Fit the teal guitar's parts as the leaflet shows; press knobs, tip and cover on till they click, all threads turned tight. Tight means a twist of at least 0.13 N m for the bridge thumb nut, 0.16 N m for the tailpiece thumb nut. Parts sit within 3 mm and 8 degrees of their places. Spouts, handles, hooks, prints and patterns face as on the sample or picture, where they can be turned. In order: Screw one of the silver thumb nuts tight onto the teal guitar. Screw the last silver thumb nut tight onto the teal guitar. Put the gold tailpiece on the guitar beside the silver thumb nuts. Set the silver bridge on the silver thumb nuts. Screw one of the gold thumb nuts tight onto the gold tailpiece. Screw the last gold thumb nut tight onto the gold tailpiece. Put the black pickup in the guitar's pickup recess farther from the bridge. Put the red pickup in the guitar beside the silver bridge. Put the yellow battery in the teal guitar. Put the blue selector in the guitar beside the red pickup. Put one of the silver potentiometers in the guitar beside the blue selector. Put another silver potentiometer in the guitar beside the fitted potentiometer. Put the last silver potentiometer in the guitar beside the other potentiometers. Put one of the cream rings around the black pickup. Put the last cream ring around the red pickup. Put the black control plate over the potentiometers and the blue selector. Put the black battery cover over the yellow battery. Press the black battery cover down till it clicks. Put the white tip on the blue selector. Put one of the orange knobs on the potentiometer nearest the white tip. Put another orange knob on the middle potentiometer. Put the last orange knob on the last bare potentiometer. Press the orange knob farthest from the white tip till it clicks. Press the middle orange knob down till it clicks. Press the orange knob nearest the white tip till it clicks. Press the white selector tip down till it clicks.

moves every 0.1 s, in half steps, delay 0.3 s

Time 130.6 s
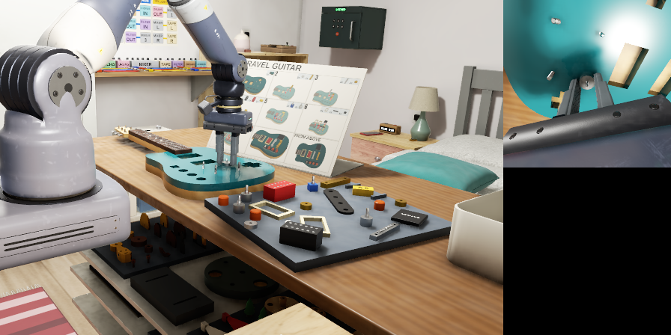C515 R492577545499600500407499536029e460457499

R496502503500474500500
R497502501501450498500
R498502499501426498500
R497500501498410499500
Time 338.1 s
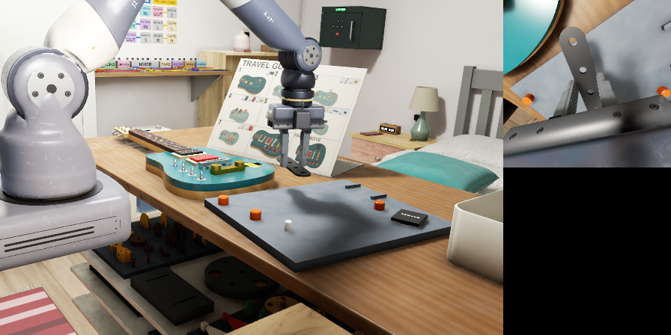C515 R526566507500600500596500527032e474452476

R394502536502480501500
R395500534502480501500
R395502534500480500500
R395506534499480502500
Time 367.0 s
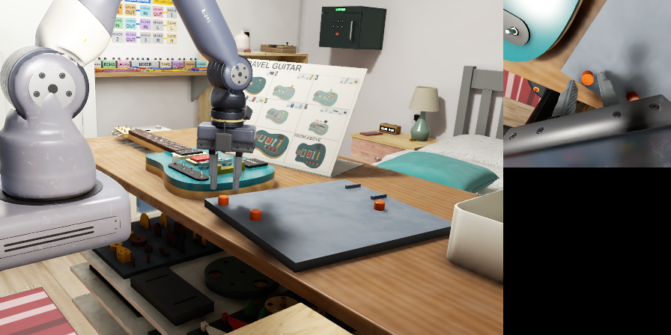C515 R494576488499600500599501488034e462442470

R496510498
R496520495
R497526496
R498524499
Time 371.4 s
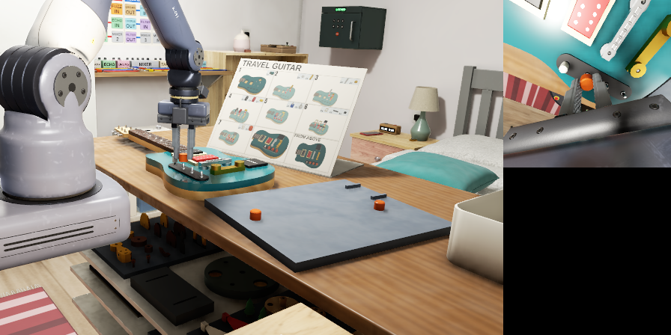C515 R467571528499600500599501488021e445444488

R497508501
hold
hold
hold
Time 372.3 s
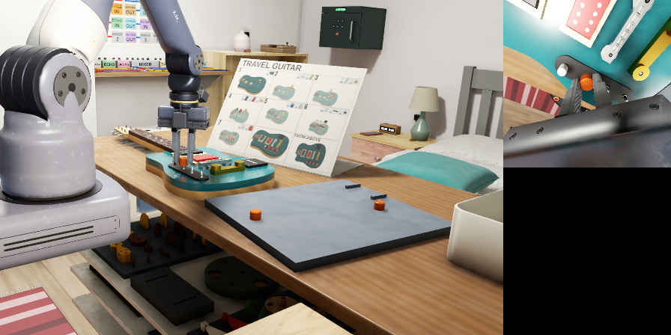C515 R467573528499600500599501488021e446445489

hold
hold
R499504502500500500515
hold
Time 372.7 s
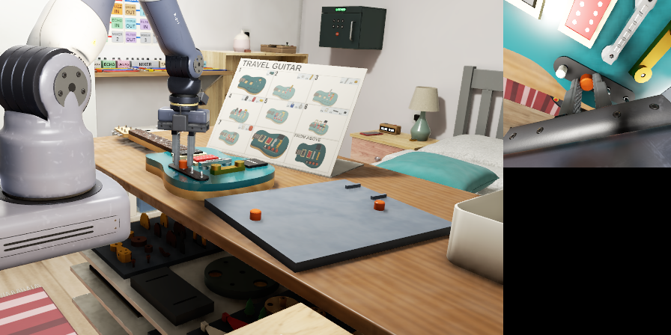C515 R467574528499600500599501488021e447446490

hold
hold
hold
hold
R497496501
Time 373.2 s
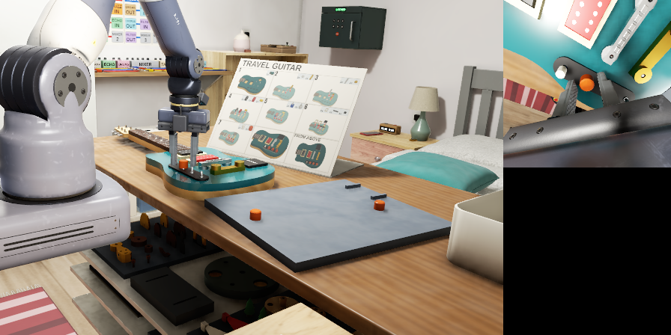C515 R468575528499600500599501488036e447446490

R497484501
R505472489
R524464467500502500500
R538468443500504500500
R550480424498504499500
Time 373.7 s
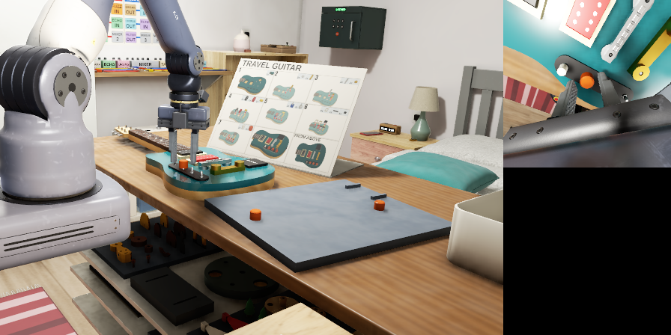C515 R468572528499600500599501488036e446445489

R556492416498504499500
R559498416498504499500
R559502416498504499500
R560504414498504499500
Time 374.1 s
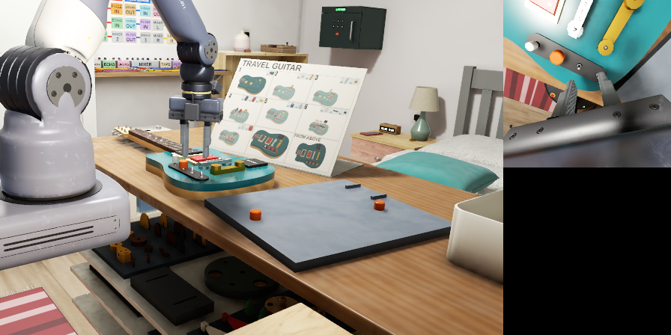C515 R477566514499600500599501486036e447440478

R560502414498504499500
R559502416499504497500
R559506416499504497500
R558512413498504499500
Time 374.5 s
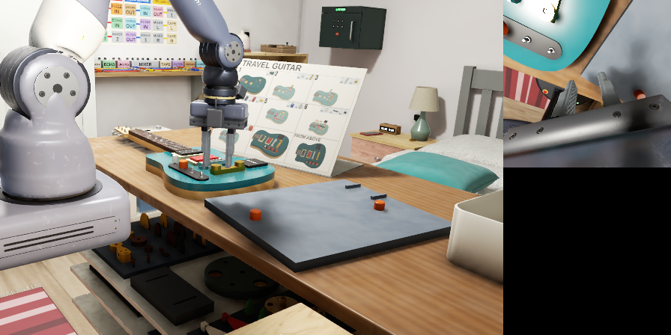C515 R491566495499600500598501482036e452438469

R553526424498504499500
R544542437
R530546459498502499500
R514540482
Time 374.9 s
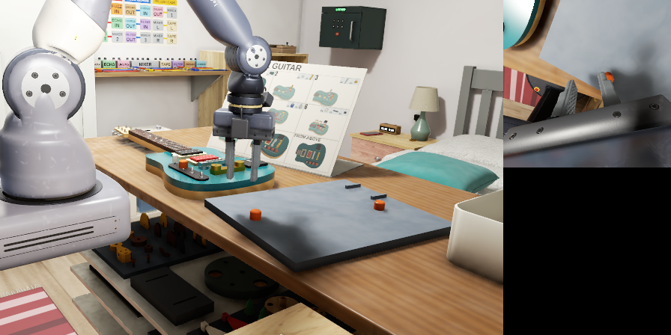C515 R504567477499600500598501479036e459439461

R504526497
R499512502
R497504501
hold
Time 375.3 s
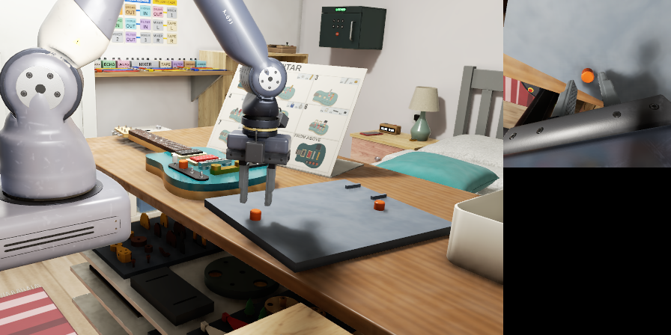C515 R510576469499600500598501478036e469444459

hold
R499512502
R497522501
R498526499
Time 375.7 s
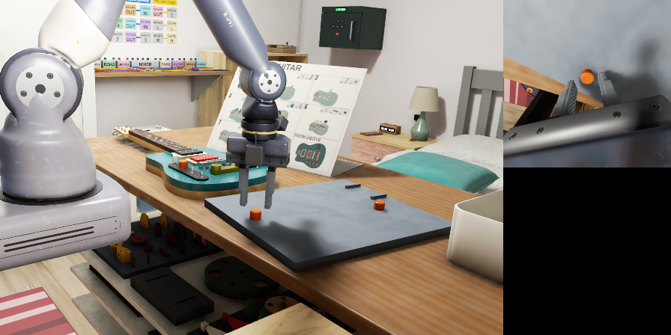C515 R510576469499600500598501478036e470444459

R499522502
R499514502
hold
hold
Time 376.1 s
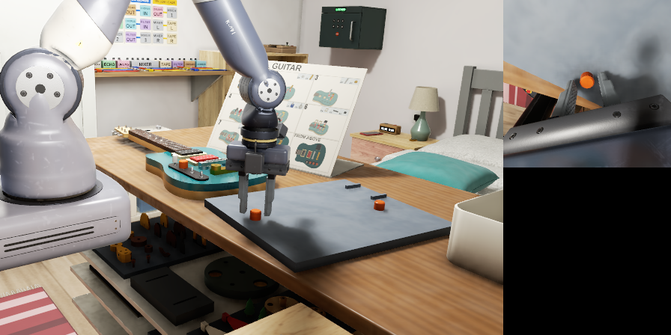C515 R510581469499600500598501478036e473446460

hold
R497502501500500500478
hold
hold
hold
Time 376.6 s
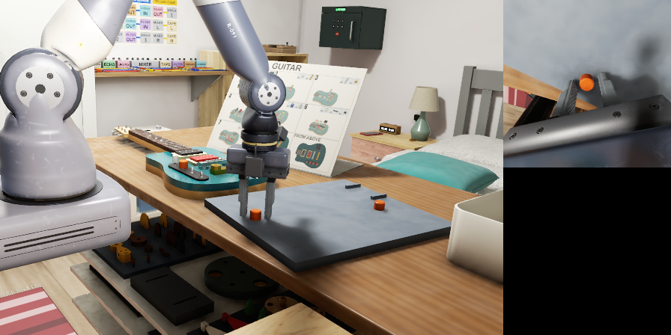C515 R510582469499600500598501478036e474447460

hold
hold
R498494504
R498482504
R494462508
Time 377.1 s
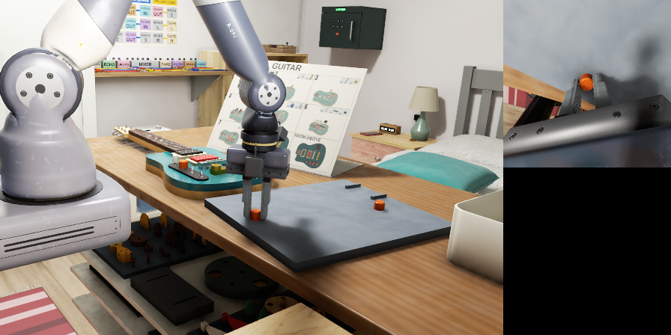C515 R510582469499600500598501478021e474447460

R485440521
R469438543
R452452568
R442474583
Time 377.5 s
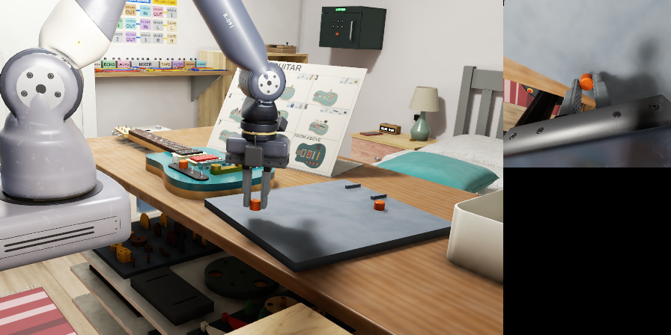C515 R509575470499600500598501478021e470444459

R438488590
R437498592
R437502592
R435504592
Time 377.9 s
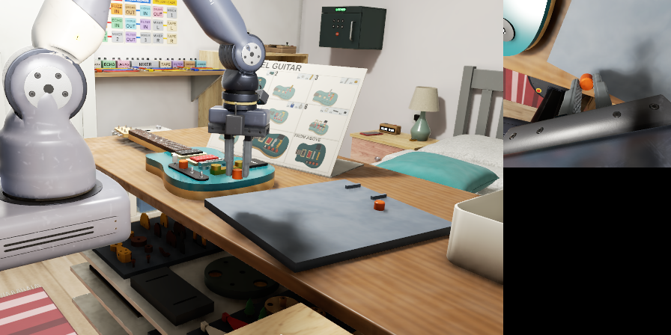C515 R498566485500600499598500478021e457438462

R436506591
R439508588
R444512584
R456518563
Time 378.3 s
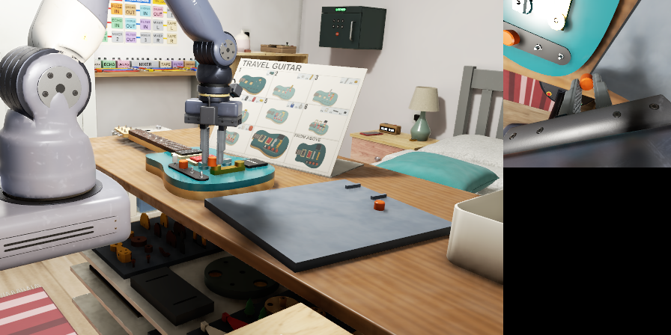C515 R485565504500600499598500478021e451438471

R474522538
R488518519
hold
hold
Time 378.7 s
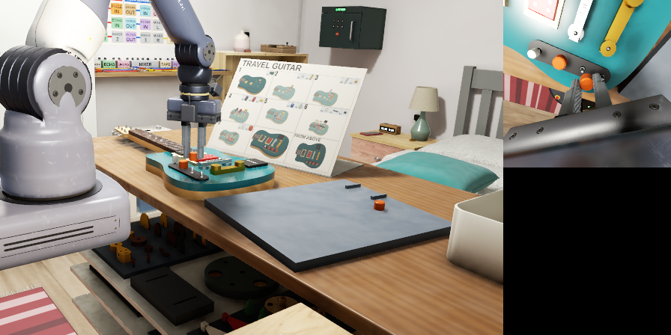C515 R474568519499600499598500478021e447441480

hold
R497508501
R499512502
R500512500
R500510500
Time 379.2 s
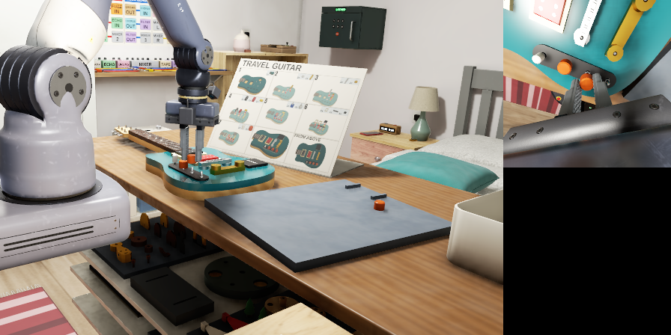C515 R473569520499600499598501478021e447442483

R497510501
R497510501
R497508501
R499508502
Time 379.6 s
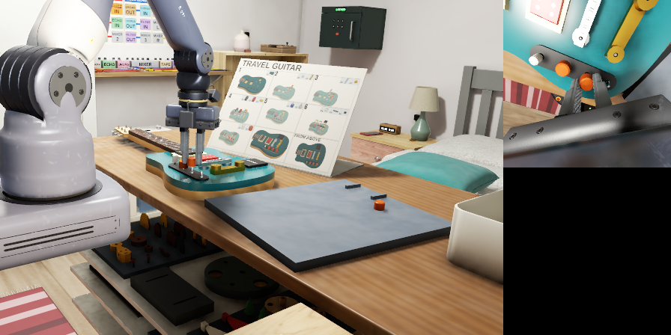C515 R473571520499600499598501478021e448443484

hold
hold
hold
R497506501
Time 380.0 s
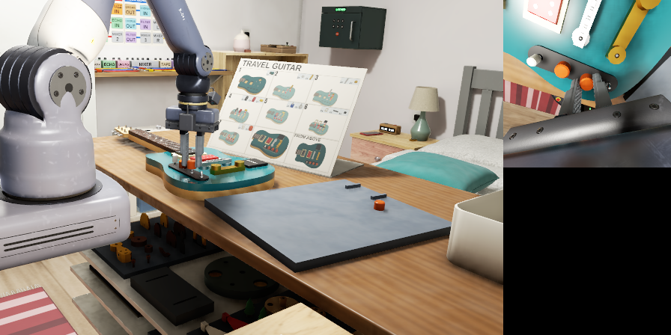C515 R473573520499600499598501478021e449444485

R497510501
R499510502
R499508502
R497506501
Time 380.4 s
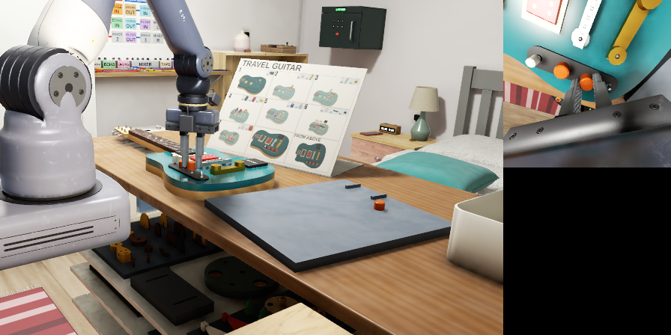C515 R473573520499600499598501478021e449444485

R497504501
hold
hold
R499502502500500500515
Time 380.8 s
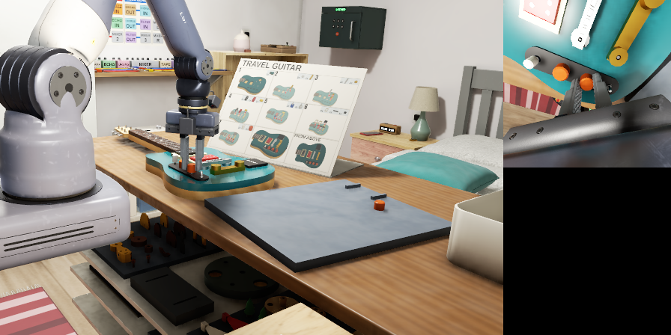C515 R473575520499600499598501478021e450444486

hold
hold
hold
R497496501
R497484501
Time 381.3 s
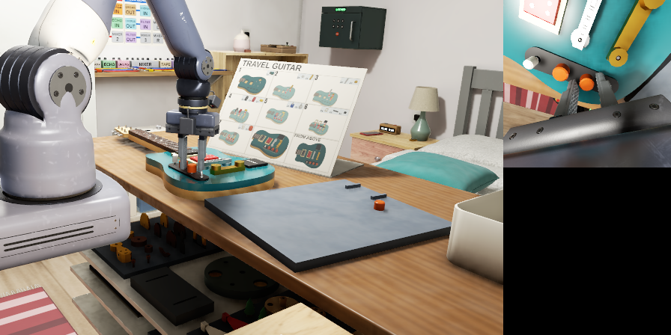C515 R473575520499600499598501478035e450445486

R511472497
R535464489
R562468480500502500500
R583480475
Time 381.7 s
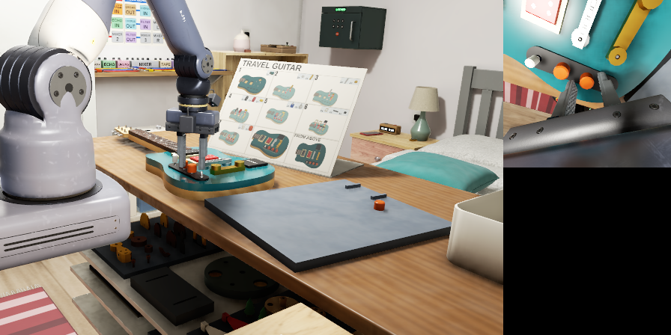C515 R473573520499600500598501478036e449444485

R596492470500504500500
R599500470
R599502470499502497500
R598502471499502497500
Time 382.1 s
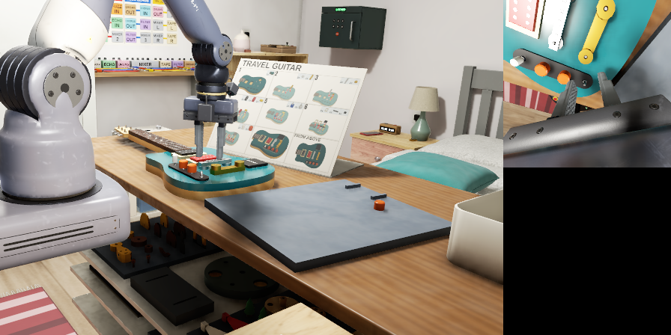C515 R486566516499600500597501477036e452442479

R599502470498504499500
R597502469
R594502470499502497500
R594500470501504498500
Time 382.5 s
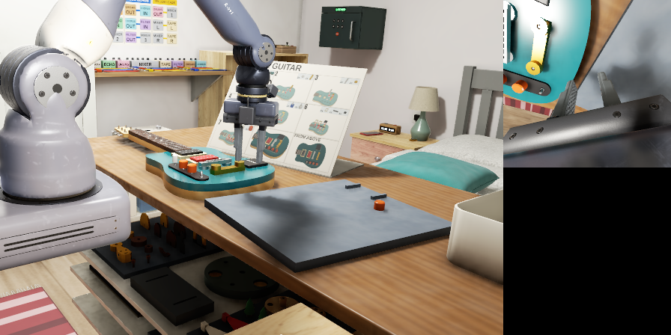C515 R508566510499600500597501475036e463446476

R596500470
R596502470498502499500
R596502470498504499500
R594502470
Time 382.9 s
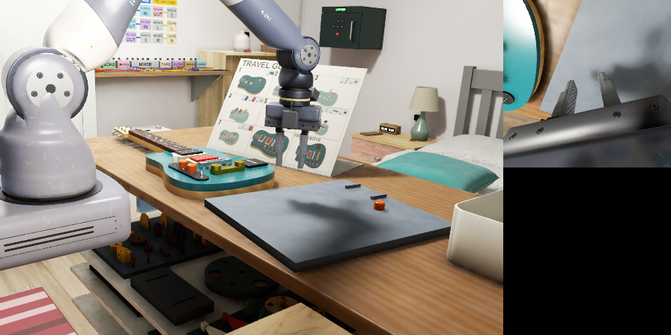C515 R530566503499600500596501473036e475452474

R592506469501502498500
R594512470499504497500
R586526472
R570542477
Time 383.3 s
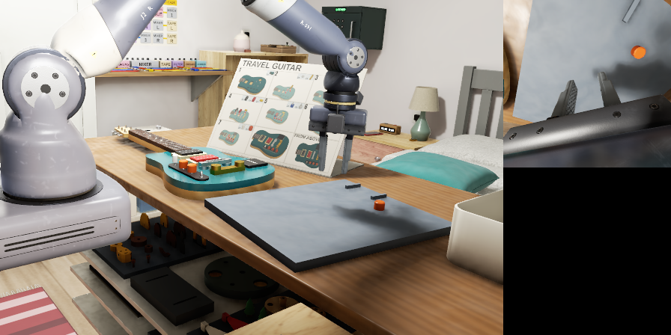C515 R552566496498600500596502471036e487461471

R543546486
R519536494501502498500
R503522499
hold
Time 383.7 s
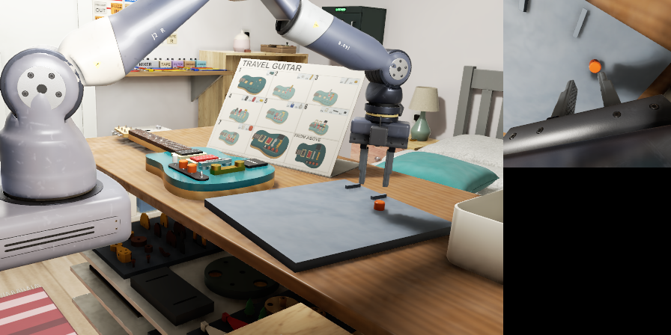C515 R571571490499600500595501469036e499475469

hold
hold
R497502501
hold
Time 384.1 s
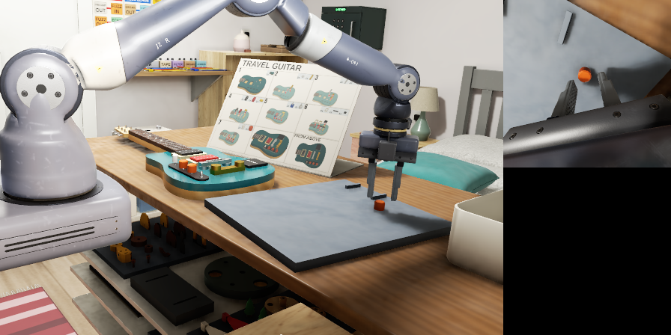C515 R574577489499600500595501468036e501480469

R496506503
R495514509
R495520509
R495524504
R497520501
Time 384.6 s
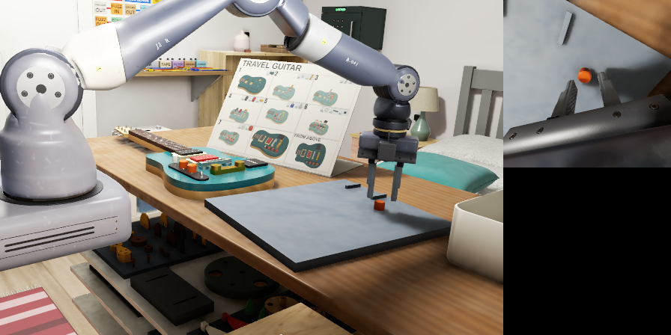C515 R574577490499600500595501468036e501480469

hold
hold
hold
hold
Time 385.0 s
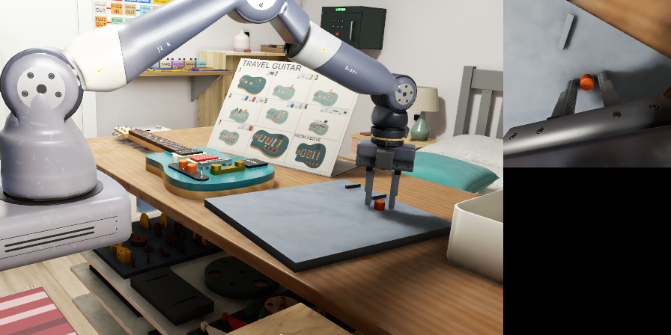C515 R574582491499600500595501468036e502483470

hold
R496500500
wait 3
R496500500500500500478
hold
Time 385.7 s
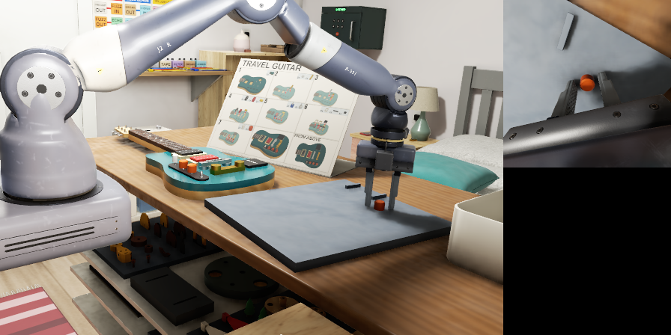C515 R574582491499600500595501468036e502482470

hold
R497500501
hold
hold
R497494501
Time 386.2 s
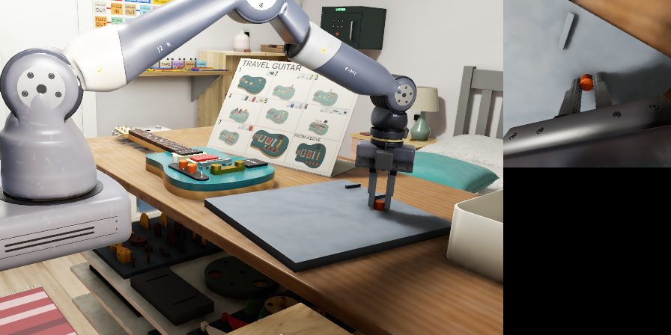C515 R574582491499600500595501468021e502482470

R497482501
R490460502
R475440505
R452436511
R423448519
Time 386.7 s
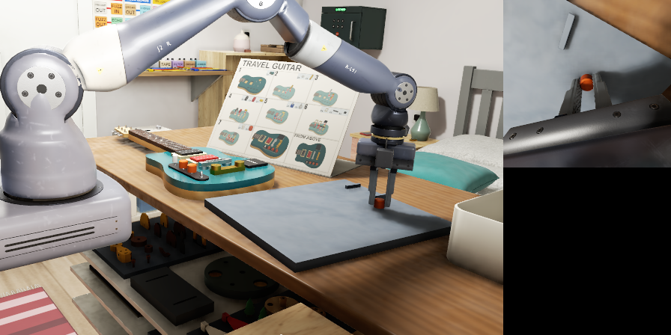C515 R574580491499600500595501468020e502481470

R403468522
R395486525
R394496527
R392500526
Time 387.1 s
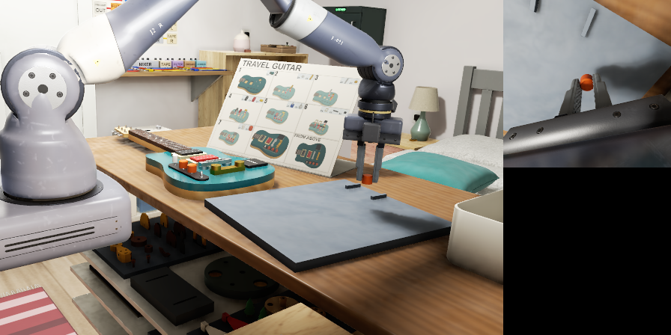C515 R564567493500600500595500468020e493468470

R395500525
R394502527
R392502526
R394502527
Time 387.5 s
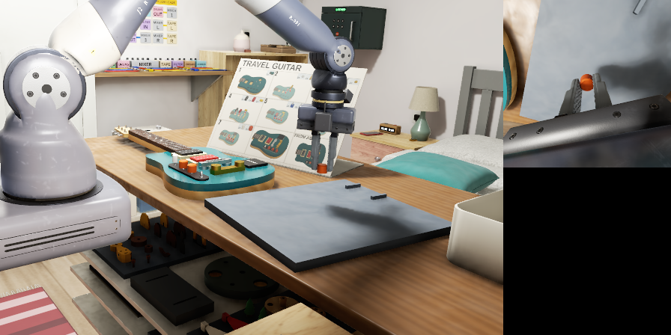C515 R541565498500600500595500468020e480455472

R394502527
R394502527
R392502526
R394502527
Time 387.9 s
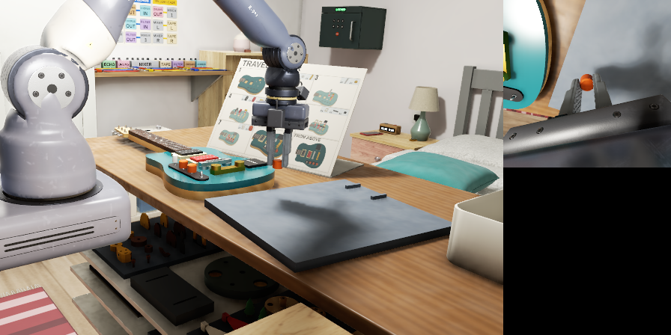C515 R518565504500600500595500468020e468447473

R399506527
R409512525502498501500
R430518518
R457522509
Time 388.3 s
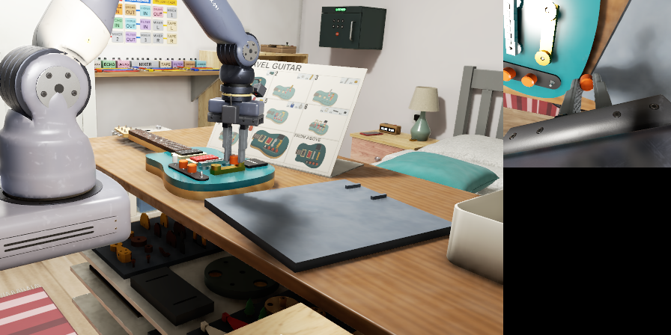C515 R495565509500600500595500468020e456442475

R482518504
R494510504
hold
hold
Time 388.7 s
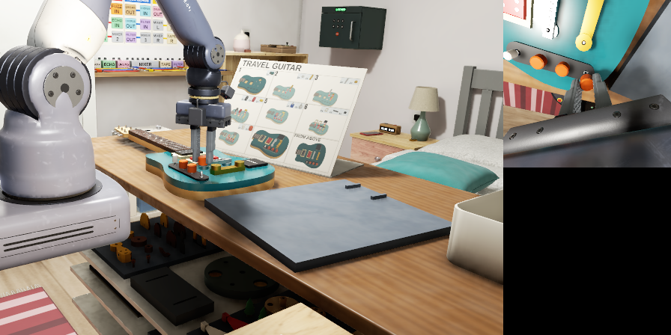C515 R480569512500600500595500469020e450441478

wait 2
R499502502
R501504503
hold
R499502502
hold
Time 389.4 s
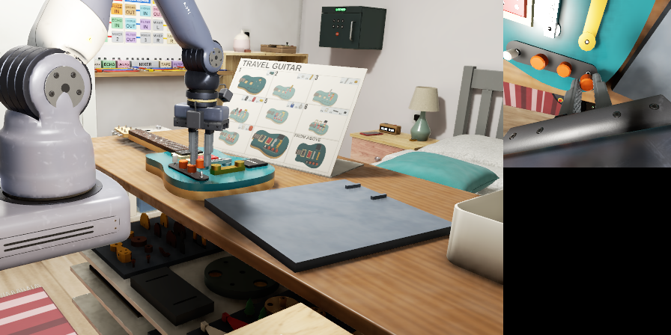C515 R479570513499600500595501469020e450441479

hold
R499508502
R499514502
R499512502
R497510501
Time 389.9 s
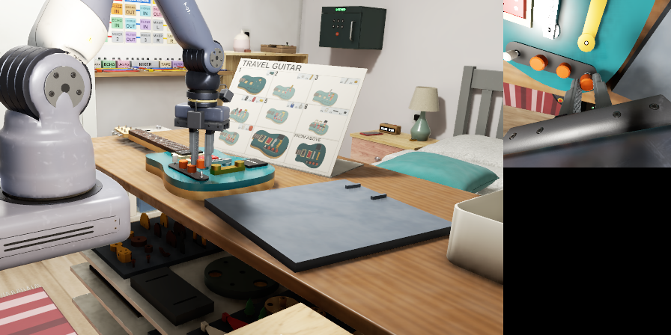C515 R479570513499600500595501469020e450441479

R497508501
R497508501
R499506502
hold
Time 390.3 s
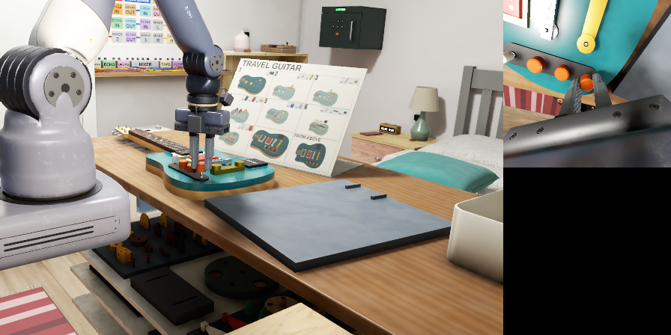C515 R479572513499600500595501469020e452442480

hold
hold
R497506501
R497508501
R497510501
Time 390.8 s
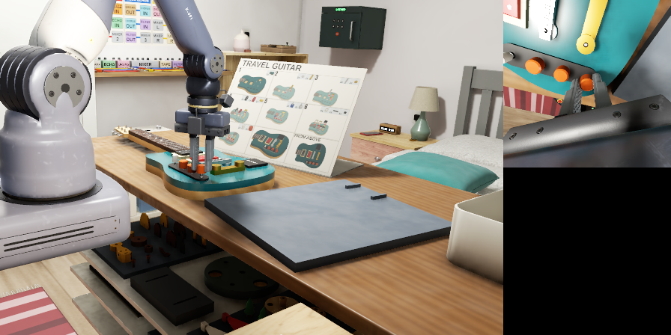C515 R480573513499600500595501469020e452443481

R497510501
hold
R499504502
hold
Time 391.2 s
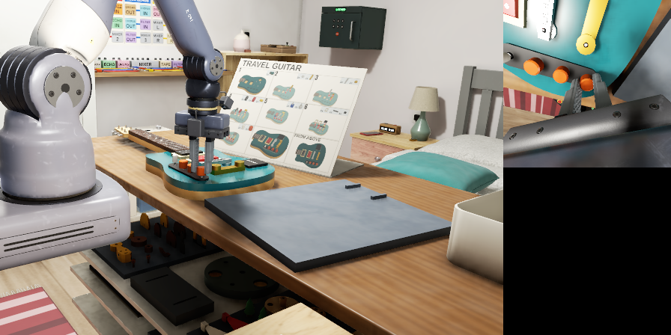C515 R479574513499600500595501469020e453443482

hold
R499502502500500500510
R497502501500500500508
hold
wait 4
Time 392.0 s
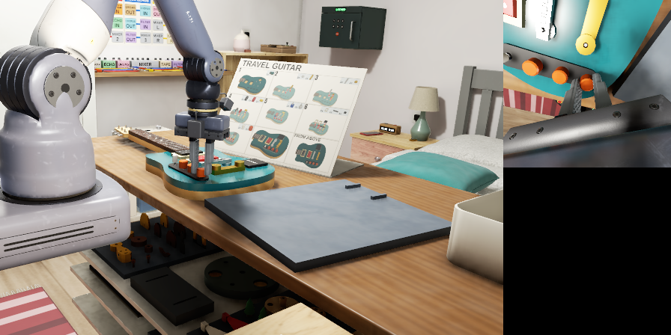C515 R479575513499600500595501469020e453444482

hold
R499500502
R499492502
R499484502
R497482501
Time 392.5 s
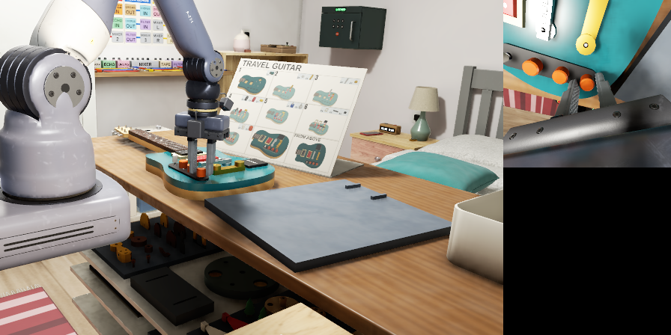C515 R479575513499600500595501469028e453444482

R497482501
R496490503
hold
R497502501
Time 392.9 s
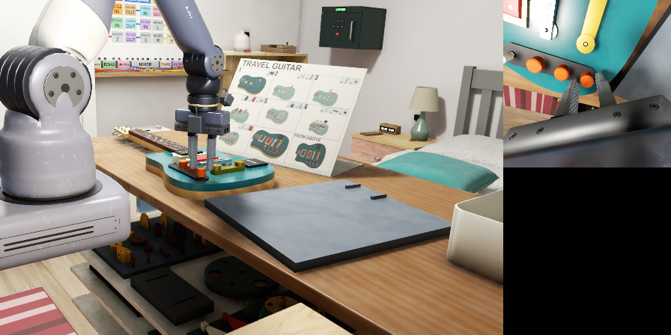C515 R480571513499600500595501469028e451442480

hold
R497502501498500499472
R499502502
hold
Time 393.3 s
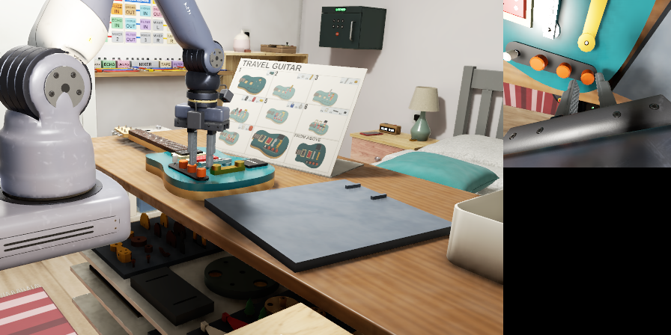C515 R479570513499600500595501469028e450441479

hold
hold
hold
R497504501
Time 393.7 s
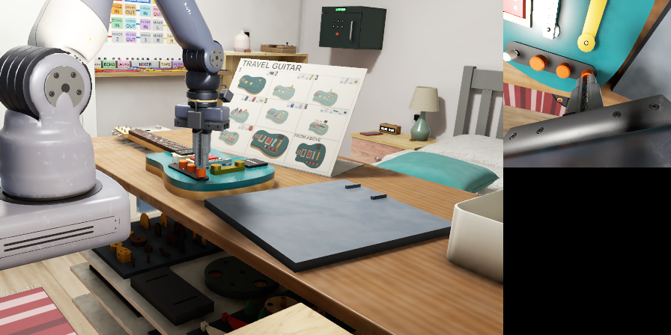C515 R479570513499600500595500469001e450441479

R497510501
R497516501
R499520502
R499522502
R499528502
